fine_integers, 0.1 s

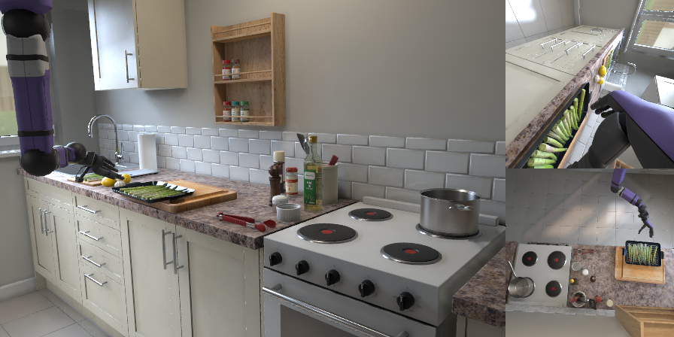R 388 299 1043, 83 -24 -50, 21 97 -11, 93, tips 15 -10 122, 21 104 119, 4 105 123, -13 106 120, -28 101 98. Base. Camera -431 -1297 1345, 70 69 -16, 70 -71 -2
38790,29908,104270,1633,20939,-2437,9310,1537,-1004,12191,2115,10365,11896,400,10494,12292,-1255,10573,11958,-2843,10145,9846,0,0,0

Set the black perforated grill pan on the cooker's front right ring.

38417,29540,103423,286,20225,-3714,9310,1545,-1003,12195,2111,10373,11863,405,10514,12288,-1248,10573,11970,-2840,10148,9813,-2,11,0
